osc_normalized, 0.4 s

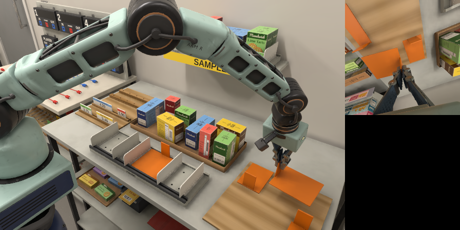R 563 -456 127, 34 -3 -94, 13 99 1, 3. Base. Camera -111 -559 665, 67 52 -52, 61 -79 -1

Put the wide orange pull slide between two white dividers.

[-0.096, 0.372, 0.212, 0.026, 0.012, -0.260, 1.00, 0.000, 0.000, 0.000]
